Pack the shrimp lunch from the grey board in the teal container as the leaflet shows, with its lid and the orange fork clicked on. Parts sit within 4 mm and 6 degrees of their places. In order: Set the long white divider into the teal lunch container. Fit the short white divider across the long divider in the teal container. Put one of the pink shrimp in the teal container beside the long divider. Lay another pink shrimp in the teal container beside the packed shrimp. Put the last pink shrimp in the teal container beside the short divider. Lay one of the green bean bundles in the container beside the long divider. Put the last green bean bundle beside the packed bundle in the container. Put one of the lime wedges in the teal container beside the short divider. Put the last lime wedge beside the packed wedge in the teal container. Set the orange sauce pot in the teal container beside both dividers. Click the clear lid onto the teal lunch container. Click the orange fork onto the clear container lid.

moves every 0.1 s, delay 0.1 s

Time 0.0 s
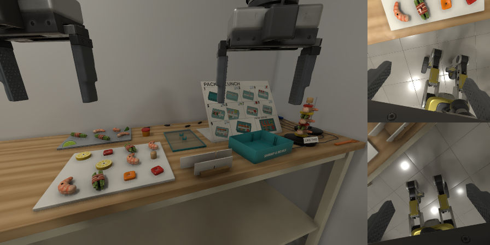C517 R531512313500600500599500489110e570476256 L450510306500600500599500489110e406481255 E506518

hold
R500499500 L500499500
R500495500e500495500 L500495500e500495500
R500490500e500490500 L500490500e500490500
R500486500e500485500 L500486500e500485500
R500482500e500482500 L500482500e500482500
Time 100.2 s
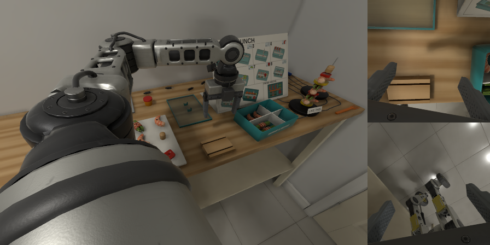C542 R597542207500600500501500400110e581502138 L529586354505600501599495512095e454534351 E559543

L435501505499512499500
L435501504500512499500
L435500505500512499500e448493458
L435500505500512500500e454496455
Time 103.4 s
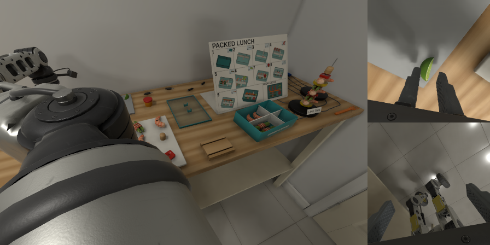C542 R597543207500600500501500400110e581503138 L384597365511599489568484428025e403534303 E559543

L499504500
L497513499
L497519498
L498517499
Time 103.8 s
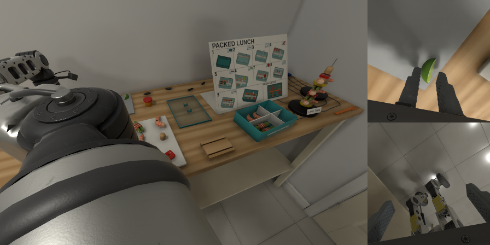C542 R597543207500600500501500400110e581503138 L384601364511599489568484428025e403537304 E559543

L499511500
hold
hold
hold
L500501500500500500497
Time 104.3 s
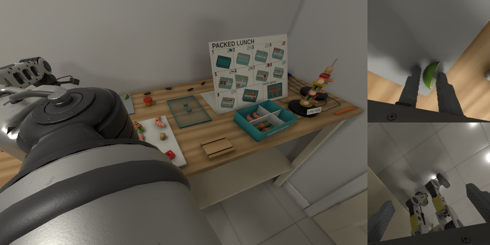C542 R597543207500600500501500400110e581503138 L383604364511599489568484428025e403538304 E559543

hold
L500501500500500500497
hold
L500501500500500500497
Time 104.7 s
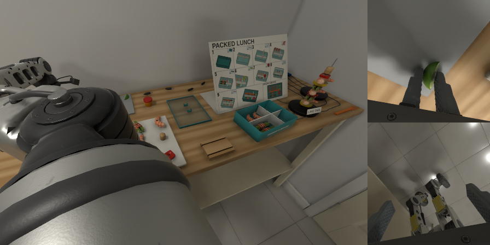C542 R597543207500600500501500400110e581503138 L383604364510599489568485428019e403538304 E559543

hold
hold
hold
L500496500
L500483500
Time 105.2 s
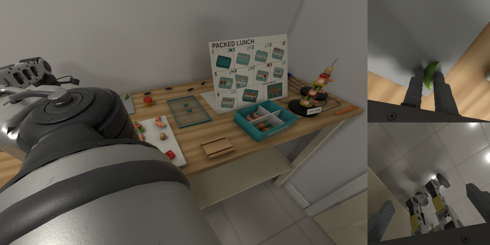C542 R597543207500600500501500400110e581503138 L383604364511599489568485428017e403538304 E559543

L501468500
L500455500
L500452500
L500460500
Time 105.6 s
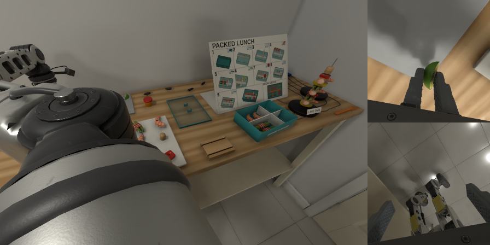C542 R597543207500600500501500400110e581503138 L383589364510599489568485428017e403530303 E559543

L500471500
L500482500
L500491500
hold
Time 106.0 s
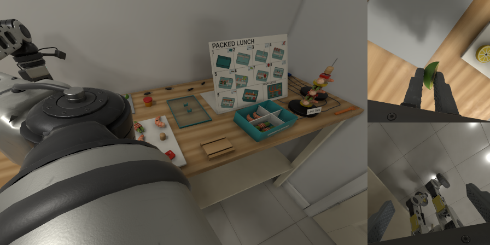C542 R597543207500600500501500400110e581503138 L383578364510599489568485428017e403526303 E559543

hold
hold
B500500492
B500500475
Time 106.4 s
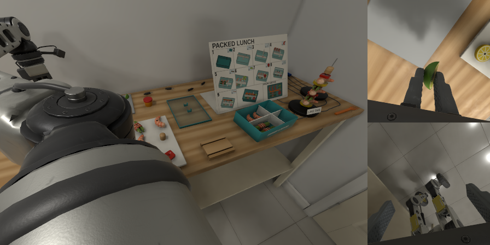C542 R597543207500600500501500400110e581503138 L383577364511599489568485428017e403526303 E559543

L501500501 B500500457
R500500499 L502499501 B500500446
R500500499 B500500445
B500500452
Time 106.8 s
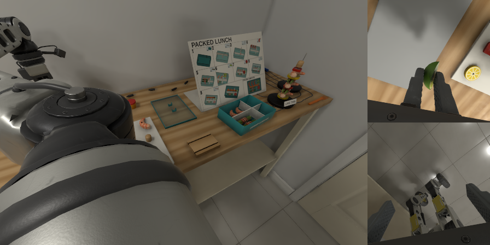C542 R597543206500600500501500400110e583503140 L384577365511599489568485428017e401526301 E559543

B500500467
B501500487
R500500501 L498501499 B510500503
B526500512
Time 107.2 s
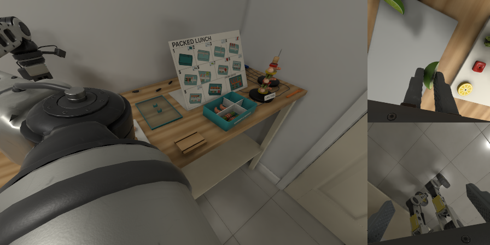C542 R597543206500600500501500400110e581503137 L384577365510599489568485428017e403526303 E559543

B541501516
B550501518
B550501518
B544500516
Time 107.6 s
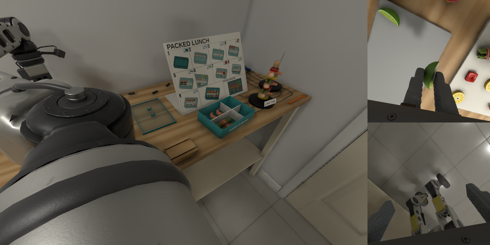C542 R597543207500600500501500400110e578503135 L383577364511599489568485428017e401526302 E559543

B531500511
B514500505
hold
hold
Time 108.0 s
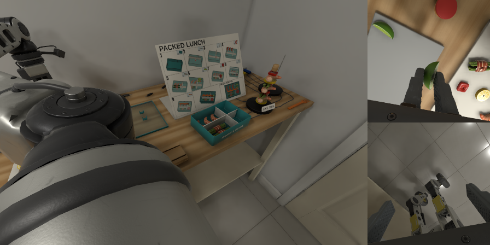C542 R597543207500600500501500400110e581503138 L383577364510599489568485428017e403526303 E559543

hold
hold
hold
hold
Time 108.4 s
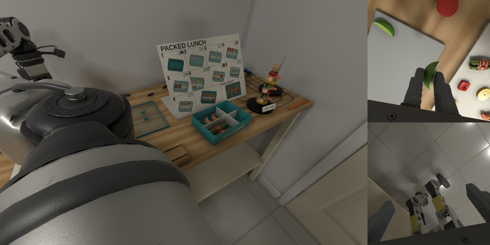C542 R597543207500600500501500400110e581503138 L383577364511599489568485428017e403526303 E559543

L513499499
L528497498499501500500
L544495496499501499500
L555494495499501498500
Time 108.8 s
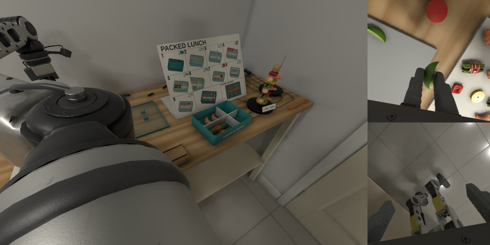C542 R597543207500600500501500400110e581503138 L391577364510599488567484428017e402526301 E559543

L562494494499502498500
L564494494498502498500
L565494494498502499500
L565494495498502499500
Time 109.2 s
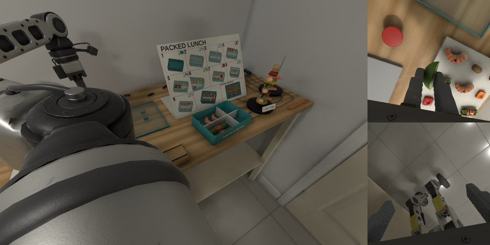C542 R597543207500600500501500400110e581503138 L418574361512598486565482426017e401525297 E559543

L565495496499502498500
L565496497499502498500
L565497498498502498500
L565499500498501498500
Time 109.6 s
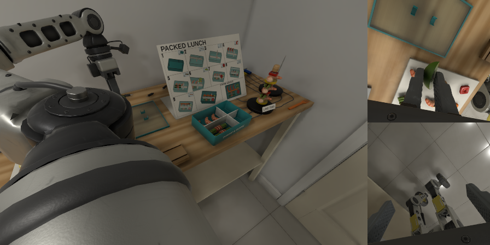C542 R597543207500600500501500400110e581503138 L445572359513598484562480425017e403524303 E559543

L565502502498501498500e518505538
L565504503498502498500e523506541
L564505506499502498500e527508542
L563507507499502498500
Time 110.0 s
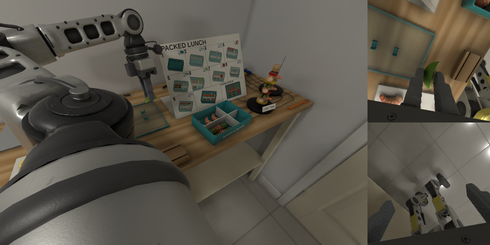C542 R597543207500600500501500400110e581503138 L473573360514597481560476424017e411525319 E559543

L563509509499502498500
L562511511
L562512512499501499500
L561514513499502498500
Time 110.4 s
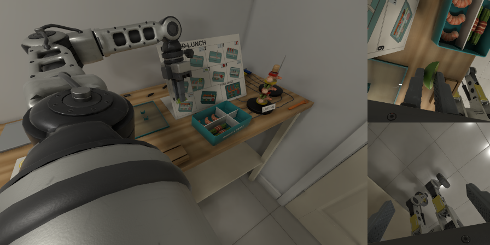C542 R597543207500600500501500400110e581503138 L500577364515597479558474423017e427529337 E559543

L561514514499502498500
L561514514499502499500
L560514513499502499500
L557513513
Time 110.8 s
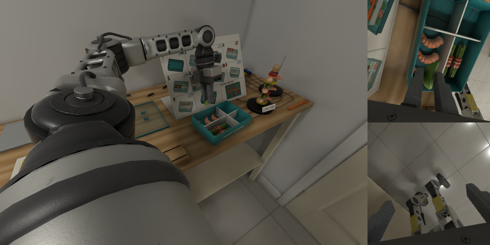C542 R597543207500600500501500400110e581503138 L527583370516596476555471422017e451535350 E559543

L547511511500501499500
L534508508500501499500e536502503
L520504506
L511501504500500499500
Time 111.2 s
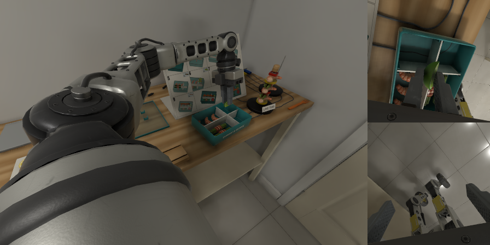C542 R597543207500600500501500400110e581503138 L545588373516595474554470421017e472538353 E559543

L505501502
hold
hold
hold
hold
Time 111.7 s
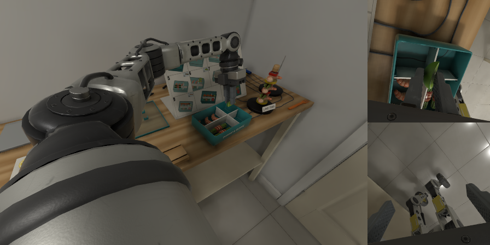C542 R597543207500600500501500400110e581503138 L547588374517595474554469421017e475538353 E559543

L502506502501501500500
L503514504
L503522503
L501527501
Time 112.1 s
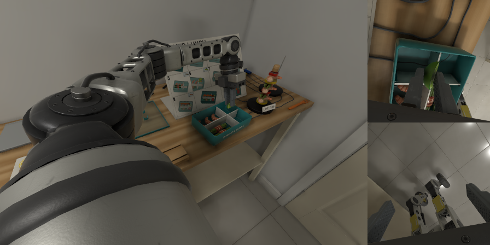C542 R597543207500600500501500400110e581503138 L548593375517595475553470421017e476540353 E559543

L500527500
L500524500
L500517500
L500510500
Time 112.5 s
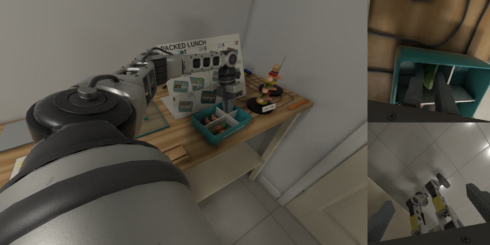C542 R597543207500600500501500400110e581503138 L548603375517595475553470421017e477543352 E559543

L499505500
hold
hold
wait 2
L500499500500500500503
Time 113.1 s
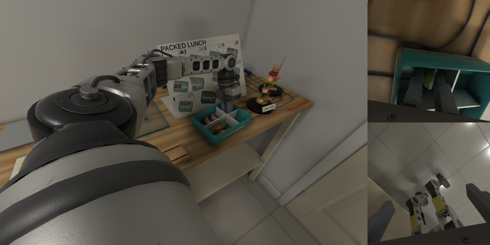C542 R597543207500600500501500400110e581503138 L548605375517595475553470421017e477545352 E559543

hold
L500499500
L499492502
L498483505
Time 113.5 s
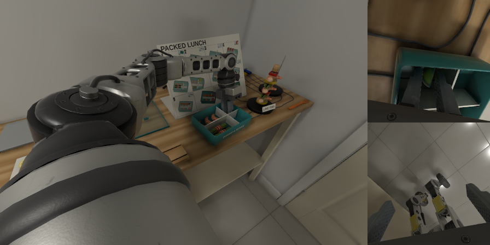C542 R597543207500600500501500400110e581503138 L548604375517595475553470421020e477544352 E559543

L495470508
L490461509500499500500
L476460502501495501500
L459465494502492502500
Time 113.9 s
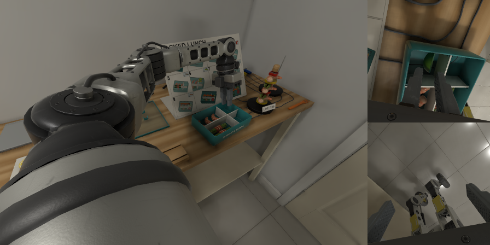C542 R597543207500600500501500400110e581503138 L545590378517595476554470421020e475541353 E559543

L445474489503489503500
L438483486503487503500
L435487485503486504500
L434488485503485504500
